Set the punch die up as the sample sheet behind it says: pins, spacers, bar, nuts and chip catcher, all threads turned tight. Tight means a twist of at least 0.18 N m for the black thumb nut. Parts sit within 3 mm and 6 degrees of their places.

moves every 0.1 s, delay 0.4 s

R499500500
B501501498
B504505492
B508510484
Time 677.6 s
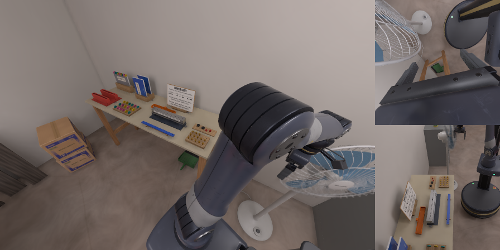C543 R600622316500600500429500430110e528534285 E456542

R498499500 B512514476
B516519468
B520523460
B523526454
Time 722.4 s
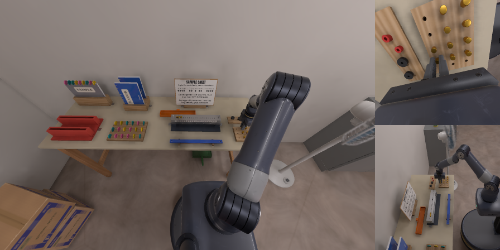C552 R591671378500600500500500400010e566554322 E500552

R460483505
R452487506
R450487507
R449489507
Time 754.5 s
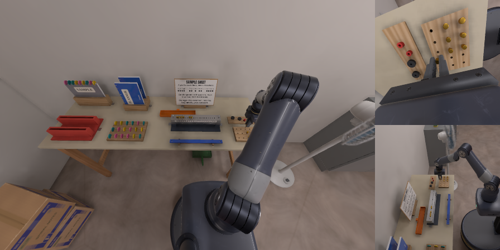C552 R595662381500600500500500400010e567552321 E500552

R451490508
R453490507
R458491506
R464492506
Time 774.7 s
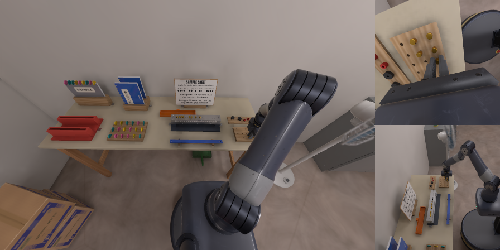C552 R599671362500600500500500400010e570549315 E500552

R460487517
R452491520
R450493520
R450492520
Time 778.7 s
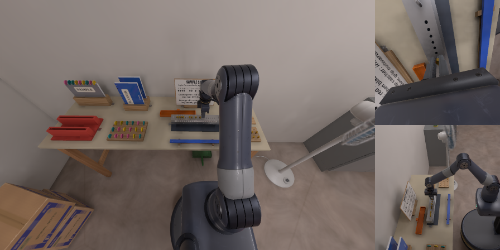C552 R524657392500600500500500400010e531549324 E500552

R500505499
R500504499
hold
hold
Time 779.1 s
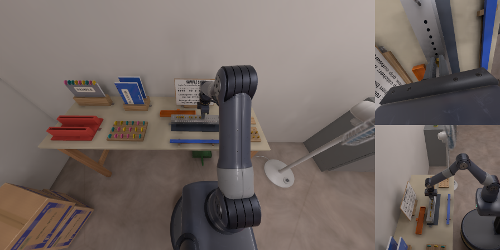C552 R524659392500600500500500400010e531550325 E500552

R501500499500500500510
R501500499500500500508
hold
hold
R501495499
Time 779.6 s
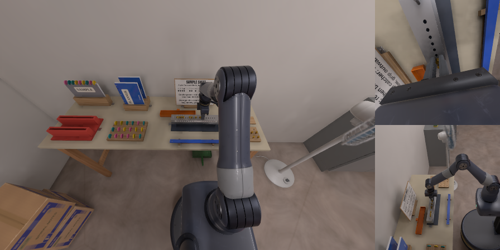C552 R524660392500600500500500400010e531551326 E500552

R501488499
R508484497501500500506
R519486494
R532488490
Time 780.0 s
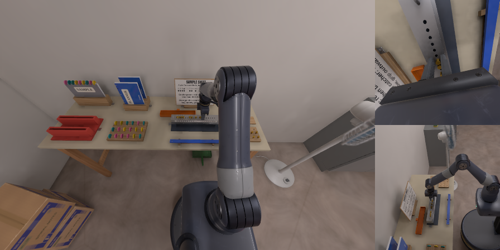C552 R524661392500600499500499400018e531551326 E500552

R544488487
R546489486
R541493488
R532496490
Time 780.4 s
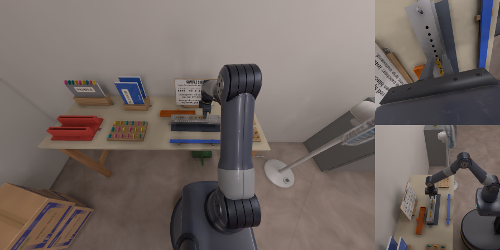C552 R530655390500600500500500400024e535546322 E500552

R527499492
R530501491
R541503488
R549505485
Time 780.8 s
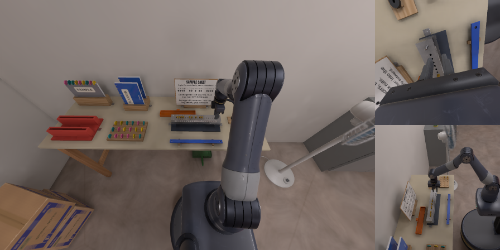C552 R548651386500600500500500400024e543543317 E500552

R552508484
R552509484
R552509485
R552509485
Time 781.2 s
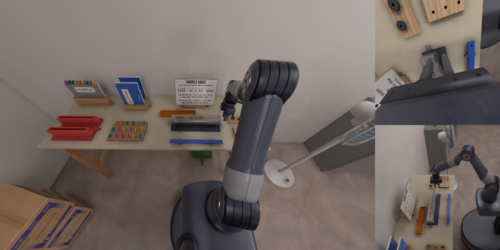C552 R563652381500600500500500400024e551543315 E500552

R552509484
R547509486
R539511488
R527513492
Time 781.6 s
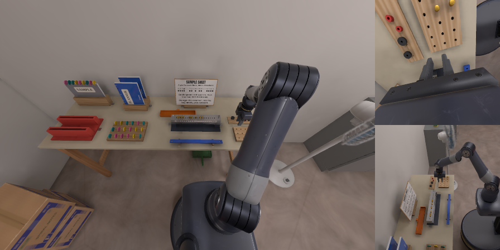C552 R586656375500600500500500400024e562545315 E500552

R513516496
R503513498
R501506499
R500500499
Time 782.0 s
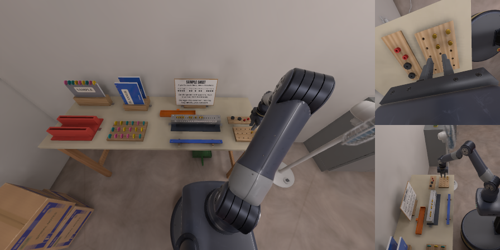C552 R604662372500600500500500400024e572551317 E500552

hold
hold
hold
hold
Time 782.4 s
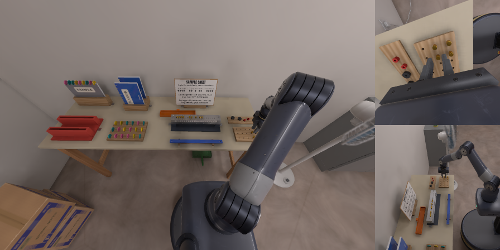C552 R607667371500600500500500400024e573553318 E500552

hold
R499500500
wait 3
R499505499500500500495
R499510499
R500513499
R500511499
R500506499
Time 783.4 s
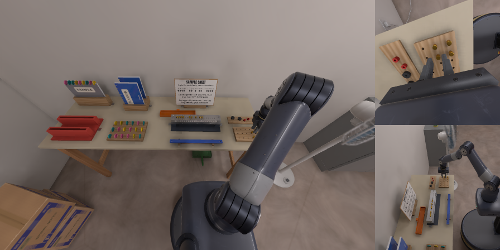C552 R606668371500600500500500400022e573553318 E500552

hold
hold
R500500500500500500481
hold
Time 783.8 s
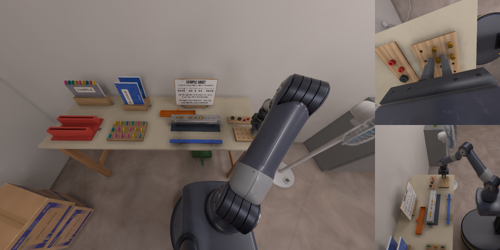C552 R606672371500600500500500400019e574555320 E500552

hold
R499499499
R499498499
R500491499
R499483500
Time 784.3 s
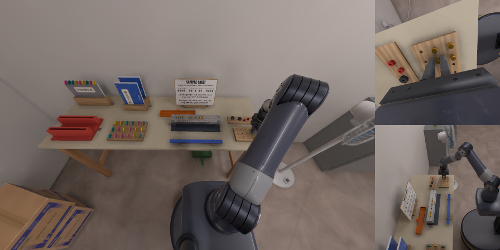C552 R606673371500600500500500400011e574556320 E500552

R495476501
R488473503
R475478507
R462486511
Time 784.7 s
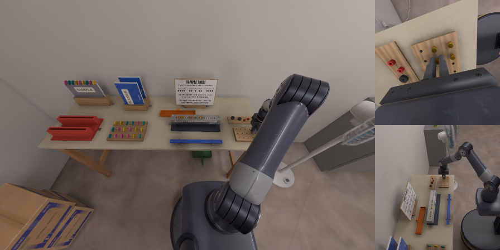C552 R606670371500600500500500400010e573554319 E500552

R455490514
R452491515
R450491515
R450491515
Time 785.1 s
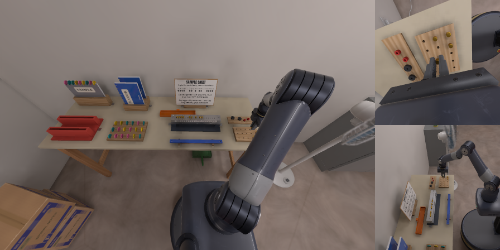C552 R598661374501600500500500400010e566548317 E500552

R451491515
R451491516
R451491515
R451492515
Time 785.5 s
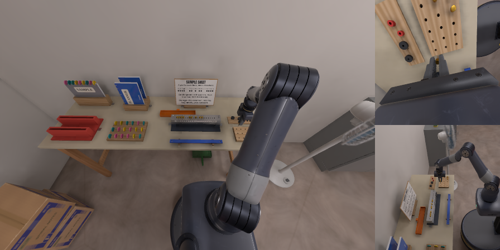C552 R577656378501600500500500400010e555544316 E500552

R451493515
R453493514
R460496512
R471500509
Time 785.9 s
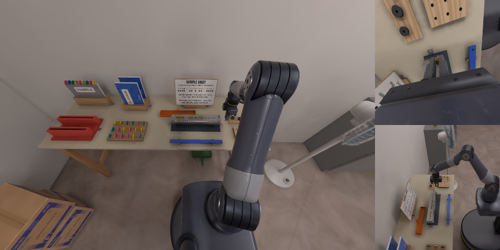C552 R556652385501600500500500400010e545544318 E500552

R483507505
R493511501
R499508500
R501502499
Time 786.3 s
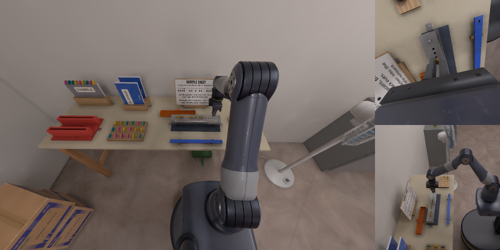C552 R537650391501600500500500400010e537546321 E500552

hold
hold
hold
hold
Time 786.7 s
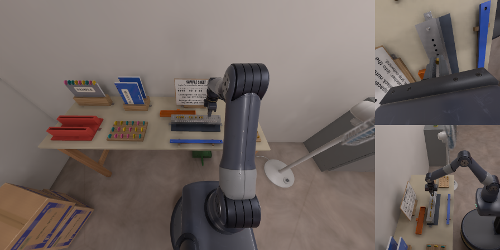C552 R534654392500600500500500400010e536547323 E500552

hold
R501499499
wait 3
R501500499
R501501499
R501503499
R501503499
R501504499
R500504499
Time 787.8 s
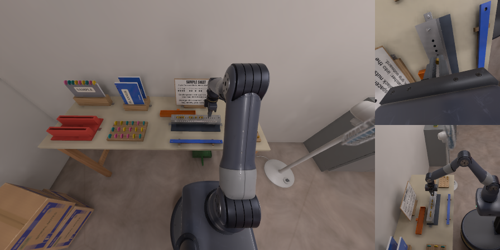C552 R535654392500600500500500400010e536547323 E500552

R500505499
R500504499
R501504499
R501504499
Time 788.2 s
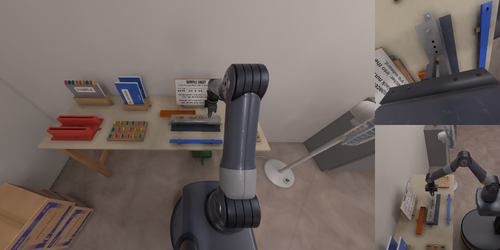C552 R535656392500600500500500400010e537548323 E500552

R501504499
R500504499
R500504499
R500505499
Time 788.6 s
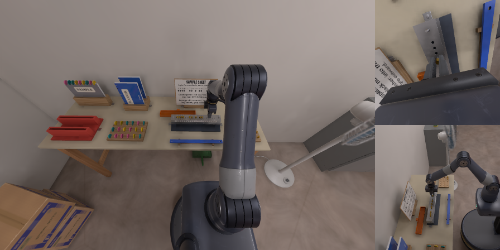C552 R535658392500600500500500400010e537549324 E500552

R501504499
hold
hold
R500500499500500500510
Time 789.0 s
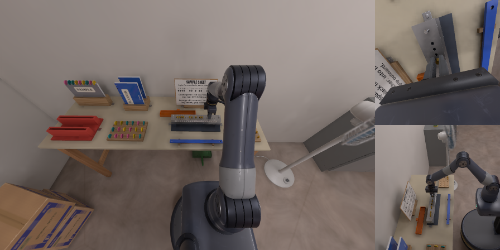C552 R535660392500600500500500400010e536550325 E500552

R500500499500500500508
hold
hold
R501495499
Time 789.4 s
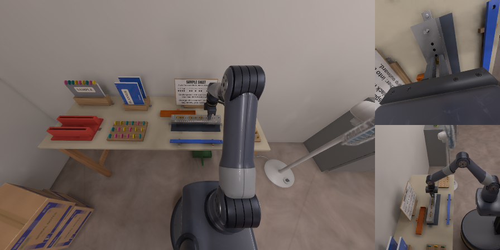C552 R535661392500600500500500400011e537550326 E500552

R501488499
R507483497500500500506
R516483493
R525485488
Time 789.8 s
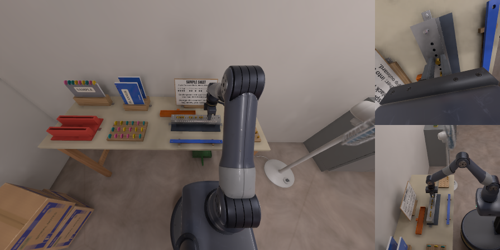C552 R535660392500600500500500400018e537550325 E500552

R530487485
R528491486
R521495490
R521499490
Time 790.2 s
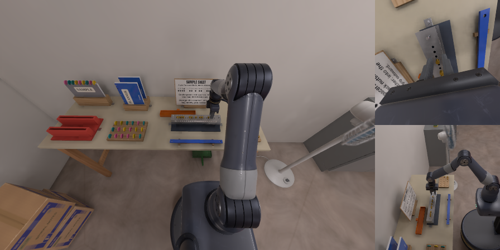C552 R541654389500600500500500400024e540546321 E500552

R530501486
R540503481
R545506480
R547508478
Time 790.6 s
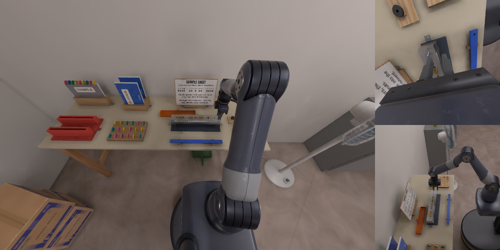C552 R551651385500600500500500400024e544543317 E500552

R548508478
R548507478
R547507478
R547507478
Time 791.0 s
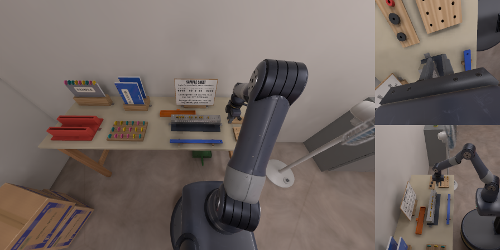C552 R570654376500600500500500400024e553542314 E500552

R548508478
R543509480
R534510484
R522513489
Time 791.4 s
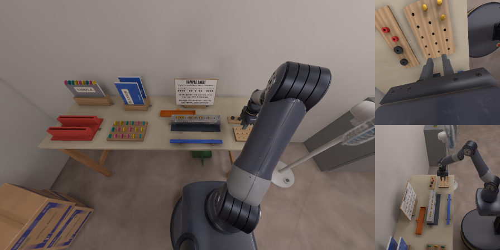C552 R591657367500600500500500400024e563543311 E500552

R511515495
R503513498
hold
hold
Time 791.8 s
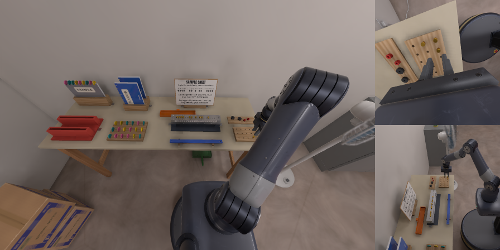C552 R606663363500600500500500400024e572547312 E500552

hold
hold
hold
hold
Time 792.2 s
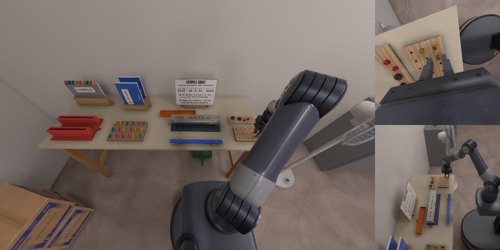C552 R606667362500600500500500400024e573549313 E500552

hold
R499500500
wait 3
R500505499500500500495
R500510499
R500512499
R500511499
R499507499
